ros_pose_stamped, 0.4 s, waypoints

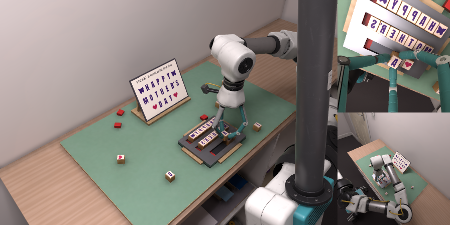R 390 -166 71, 0 -1 -100, -7 -100 1, 19, tips 0 -13 198, 16 8 199, -15 7 199. Base. Camera 17 447 780, 54 -52 -66, -69 -72 0
pose: {position: {x: 0.3895, y: -0.1656, z: 0.0712}, orientation: {x: 0.999, y: -0.034, z: 0.000, w: 0.003}}
gripper: {position: 0.0194}
thumb: {thumb_x: 0.0000, thumb_y: -0.0132, thumb_z: 0.1978}
index: {index_x: 0.0164, index_y: 0.0078, index_z: 0.1988}
middle: {middle_x: -0.0154, middle_y: 0.0072, middle_z: 0.1990}
base: {forward: 0.0000, left: 0.0000, turn_left: 0.000}

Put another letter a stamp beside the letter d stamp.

pose: {position: {x: 0.3836, y: -0.1586, z: 0.0679}, orientation: {x: 1.000, y: -0.003, z: -0.003, w: -0.001}}
gripper: {position: 0.0047}
thumb: {thumb_x: 0.0000, thumb_y: -0.0082, thumb_z: 0.1964}
index: {index_x: 0.0016, index_y: 0.0034, index_z: 0.1938}
middle: {middle_x: -0.0006, middle_y: 0.0026, middle_z: 0.1940}
base: {forward: 0.0000, left: -0.0001, turn_left: 0.000}
